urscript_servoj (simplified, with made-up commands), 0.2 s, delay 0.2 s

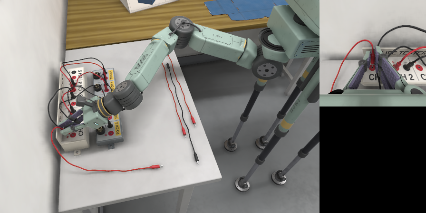R joints 25 103 -92 85 -134 60 73, 983 201 100, 88 7 -47, 8 -100 0, 10. Torso joints 569. Base. Camera 728 667 772, -7 -61 -79, -99 12 0
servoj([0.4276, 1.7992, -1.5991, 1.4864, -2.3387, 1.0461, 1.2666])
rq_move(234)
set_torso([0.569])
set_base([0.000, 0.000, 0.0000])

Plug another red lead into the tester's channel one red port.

servoj([0.4286, 1.7886, -1.6084, 1.5025, -2.3602, 1.0537, 1.2863])
rq_move(238)
set_base([0.000, 0.000, 0.0005])
